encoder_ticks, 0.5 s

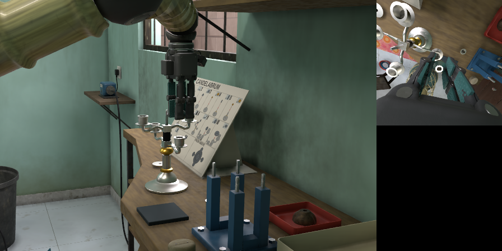R joints 119 29 71 96 -66 -84 -122, 752 -47 1059, 1 0 -100, 5 -100 1, 26. Torso joints 562. Camera 282 -1122 1259, 41 89 -20, 91 -41 1
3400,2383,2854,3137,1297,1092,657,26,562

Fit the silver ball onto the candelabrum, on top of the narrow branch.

3406,2276,2880,3061,1336,1077,732,21,562
